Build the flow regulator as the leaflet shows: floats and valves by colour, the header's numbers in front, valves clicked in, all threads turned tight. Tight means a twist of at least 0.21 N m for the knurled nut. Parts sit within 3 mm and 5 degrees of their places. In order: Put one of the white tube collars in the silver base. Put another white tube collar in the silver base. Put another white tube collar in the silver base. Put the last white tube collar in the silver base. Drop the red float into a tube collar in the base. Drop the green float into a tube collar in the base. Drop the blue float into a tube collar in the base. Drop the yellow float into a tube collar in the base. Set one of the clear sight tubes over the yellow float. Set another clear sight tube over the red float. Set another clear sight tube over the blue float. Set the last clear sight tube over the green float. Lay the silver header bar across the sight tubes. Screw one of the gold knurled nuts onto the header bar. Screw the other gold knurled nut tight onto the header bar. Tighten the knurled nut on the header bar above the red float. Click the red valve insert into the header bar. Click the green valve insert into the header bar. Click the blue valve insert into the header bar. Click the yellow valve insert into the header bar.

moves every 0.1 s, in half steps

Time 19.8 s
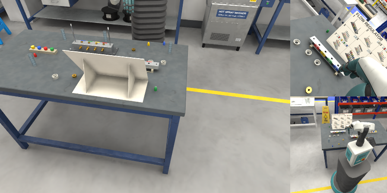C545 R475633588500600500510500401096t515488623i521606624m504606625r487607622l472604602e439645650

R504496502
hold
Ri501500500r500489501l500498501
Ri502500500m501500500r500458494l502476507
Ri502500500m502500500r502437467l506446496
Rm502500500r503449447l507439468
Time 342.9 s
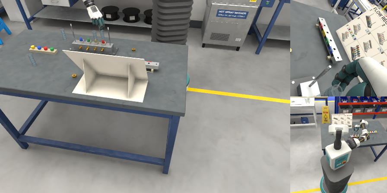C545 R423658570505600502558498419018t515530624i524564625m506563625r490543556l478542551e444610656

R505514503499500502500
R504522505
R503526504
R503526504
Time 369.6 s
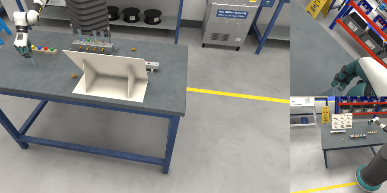C545 R312682521500600500501500400019t515530624i524563625m506564625r490540565l479539558e315625625

Rt501511498r500500497l501500497
R502490505i499495499m500496499r500500497
R502484505m499495498r500500497l501501498
R500474504i499494498r500500497l500500498
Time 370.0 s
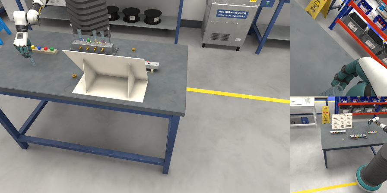C545 R313682521500600500501500400019t515531624i524564626m506565625r490540562l479540556e315626625

R500464504t502510497r500500497l500500498
R500462504l500500498
Rt502511497r500501497l500501498
R502490505l500501498
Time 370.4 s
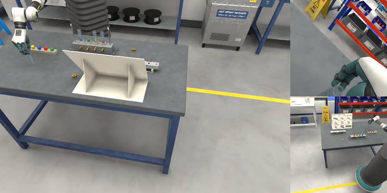C545 R312676521500600500501500400018t515530624i524564625m506564625r490540558l479540553e313625626

hold
Ri498493498m500495498r500501499l500501499
R503494506t501512496l500501499
R512490516m500494498r500501499
R526486528498498499500r499501499
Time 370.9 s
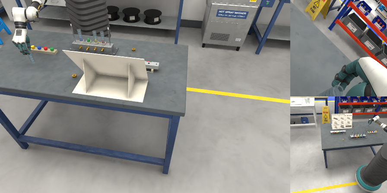C545 R313676521500600500501500400018t515530624i524564625m506564624r490541557l478542551e312626627

R550482546498496499500t502513496
R574478561500494500500r500501499
R590476570500492500500
R599474570500490500500
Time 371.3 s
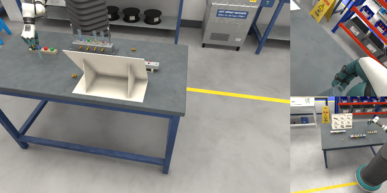C545 R326673531500600499505499400018t515531624i523564625m506564625r490543556l478542551e305633634

R601472566500488500500
R602470563500486500500
R603468558501486498500
R605466555501486498500
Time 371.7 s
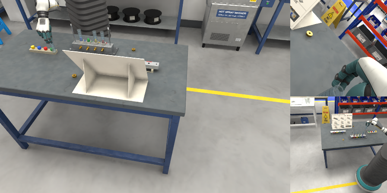C545 R346668543500600499513499401018t515531624i523564625m506564625r490543556l478542551e308639639

R606464551500486500500
R606464551500486500500
R606466556500486500500
R603470558500486500500
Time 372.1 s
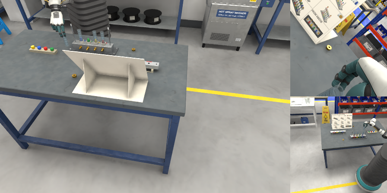C545 R366661553500600498522498403018t515531624i523564625m506564625r490543556l478542551e324646642

R601476565500486500500
R598480567500486500500
R595484572500488500500t500513496
R586490572500490500500
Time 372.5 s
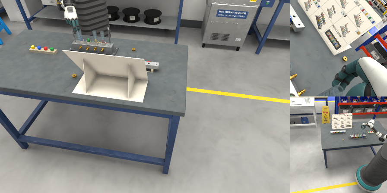C545 R386658566500600498531498405018t515531624i523564625m506564625r490543556l478542551e343650649

R566496559500492500500
R545500543
R522500523500498500500
hold
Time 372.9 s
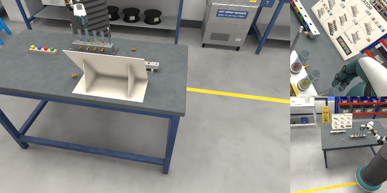C545 R396658575500600498534498406018t514531624i523564625m506564625r490543556l478542551e353652656

hold
hold
hold
R501500503498500499500
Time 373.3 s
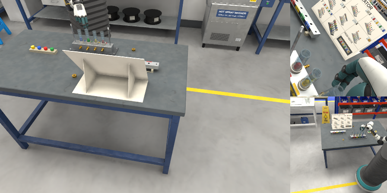C545 R396658575500600498535498406018t514531624i523564625m506564625r490543556l478542551e353652657

R501508503496500498500t502513497
R500518504496500498500
R500524504
R500526504
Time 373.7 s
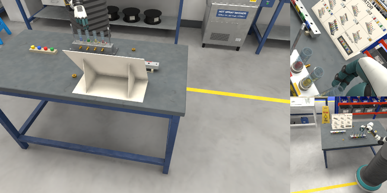C545 R396662575501600497535496406018t514531624i523563625m506564625r490543556l478542551e352654659

R501524503
R501522503
R501516503
R501510503
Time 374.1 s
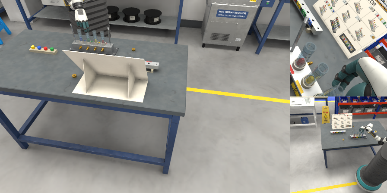C545 R396666575501600497534496406018t514531624i523563625m506564625r490543556l478542551e351655660

R501504503
hold
hold
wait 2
R499498502
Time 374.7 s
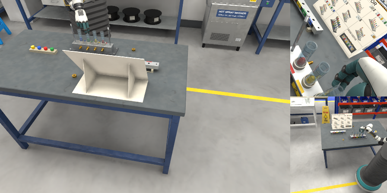C545 R396668575501600496534496406018t514531624i523563625m506564625r490543556l478542551e351655661

R499500502
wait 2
Rt502510497i500494498m500495498
Rt501503499i500498499m500498499
Rt500499500i500501500m500501500
Rt500497500i499504500m500504500
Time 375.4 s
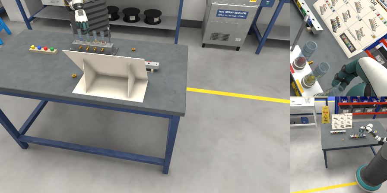C545 R396668575501600496534496406020t514529624i524564625m506565625r490543556l478542551e350655661

hold
Rt500498500
R499492502t500498500m500500501r500499502l500499502
R499476502r500499504l500499503
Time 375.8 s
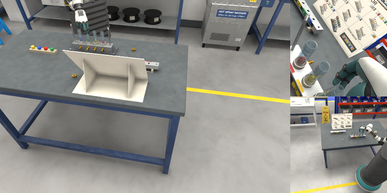C545 R396668575501600497534496406025t514527624i523567625m506568625r490543556l478542551e350655661

R499458502r500498507l501498506
R493448496500504500500t501499500l500499504
R480446487500512500500t501494500i500506500m501506499l500500503
R457442470500524500500t501491500i500509500m501509499r500500502l500500502
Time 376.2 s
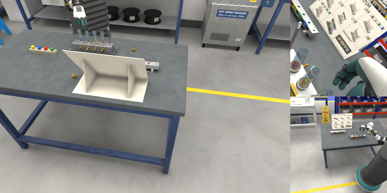C545 R394660573501600497532496405029t515525624i523569625m506568625r490540563l478540557e351653657

R435440456500534500500m500508500r500500502
R422454443502540501500t500496500r500500502
R414474440502542501500r500500502l500500501
R414504440502542501500
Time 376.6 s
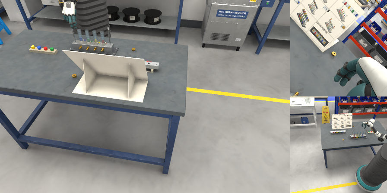C545 R380652563500600497507497400044t515517624i523576625m506576625r490540565l478540558e344648646

R418526442502540501500
R433536452500532500500l501499501
R452530467500520500500
R474518486499510502500
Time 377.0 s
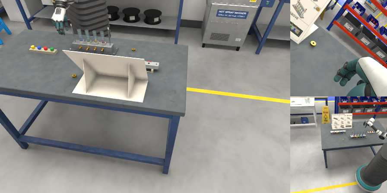C545 R367657553500600499486499401044t515517624i523576625m506576625r490540566l479539559e336646641

hold
hold
R501496503
hold
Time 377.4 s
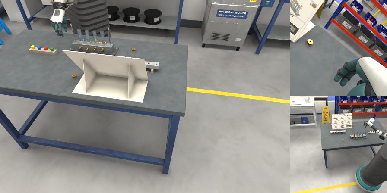C545 R365659552499600498483498401044t515517624i523576625m506576625r490540566l479539559e335646641

B502500502
B507500510
B515501520
R505498498500500500500 B523502530
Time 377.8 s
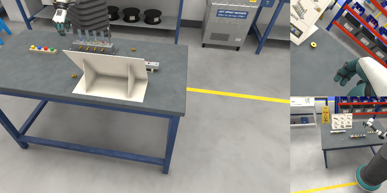C545 R371658550500600498486498401044t515517624i523576625m506576625r490540566l479539559e340646638

B530503539
B536503547
B541504554
B544504559
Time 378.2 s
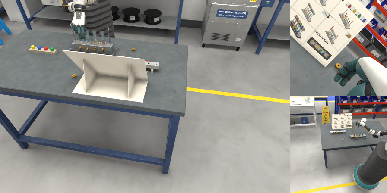C545 R406659542500600498500498400044t515517624i523576625m506576625r490540566l479539559e363646625

B545505561
B546505561
B545505560
B544504558
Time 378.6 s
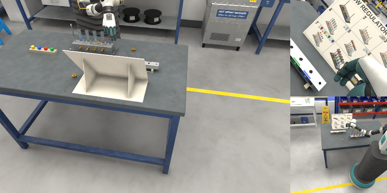C545 R454659540500600498518498402044t515517624i523576625m506576625r490540566l479539559e396646614

B539504552
B535503546
R495496504 B528502537
B521502528
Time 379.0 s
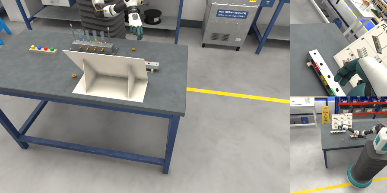C545 R488659543500600498530498405044t515517624i523576625m506576625r490540566l479539559e422646609

B513501518
hold
hold
hold
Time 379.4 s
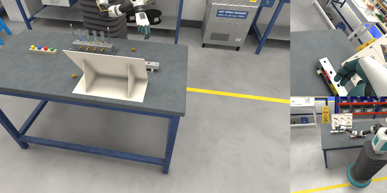C545 R498659545500600498534498406044t515517624i523576625m506576625r490540566l479539559e427646608

hold
hold
hold
hold
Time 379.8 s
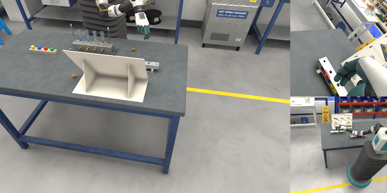C545 R498659545500600498534498406044t515517624i523576625m506576625r490540566l479539559e428646608

hold
hold
R486504483500508500500
R475514462500516500500
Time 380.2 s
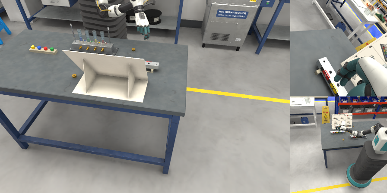C545 R497659544500600498533498406044t515517624i523576625m506576625r490540566l479539559e428646608

R464524437500526500500
R460532423500534500500
R458544418503540499500
R461556422501542498500
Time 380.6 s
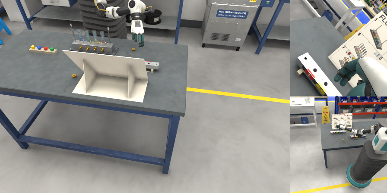C545 R490666530500600500512500401044t515517624i523576625m506576625r490540566l479539559e426642602

R465574435500540500500
R471586448500538500500
R482580470500528500500
R491560488498518499500
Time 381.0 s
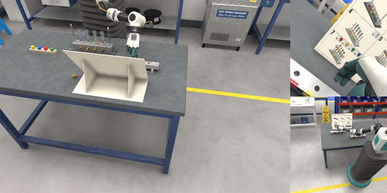C545 R484682519500600501487501401044t515517624i523576625m506576625r490540566l479539559e430639601

R497532501
R498512504498504499500
hold
hold
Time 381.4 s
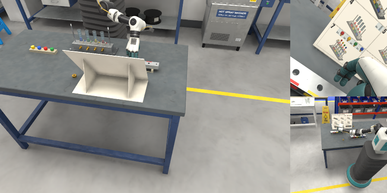C545 R484687518501600500483500401044t515517624i523576625m506576625r490540566l479539559e432639602

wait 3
R499494502
hold
R499494502
hold
hold
R500508504
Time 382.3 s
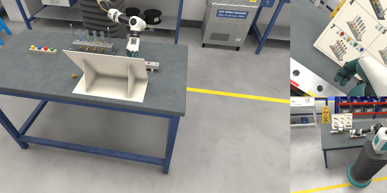C545 R484687518501600500483500401044t515517624i523576625m506576625r490540566l479539559e432639602

R501520503499500502500
R500528504
R501524503
R500518504
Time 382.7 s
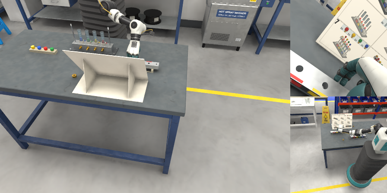C545 R485693518500600500483500401044t515517624i523576625m506576625r490540566l479539559e434638603

R499508502
R498502504
hold
R498496504
Rt500505500i500496500m500495500
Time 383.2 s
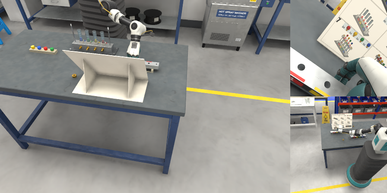C545 R485694518500600500483500401044t515517624i523576625m506576625r490540566l479539559e434638603

hold
Rt500505500i500496500m500495500
Rt500499500i500496500m500495500
Rm501500500
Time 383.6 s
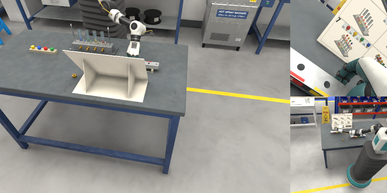C545 R485694518500600500483500401038t515519625i523572625m506572626r490540566l479539559e434638603

Rt500506499i500499500m500497499
Rt501519496i500495499m500493497r500500498l500501498
Rt502529493i499490498m499488496r500500497l501500497
Rt503530491i499488497m499487495l501500497
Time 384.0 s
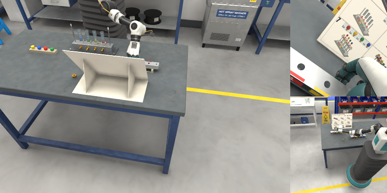C545 R485694518500600500483500401035t515521624i524571625m506571625r490540564l479539558e434638603

R499488502i499487497m499485495r500500497l501500497
R499478502m500485495r500500497
R499462502l500500498
R499450502i498486497r500500497l500500498
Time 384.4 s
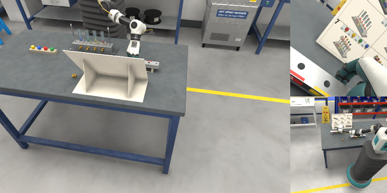C545 R485691518500600500483500401034t516522624i524571625m507571625r491540561l479539554e433639603

R498458504
R498470504r499501497l500501498
hold
hold
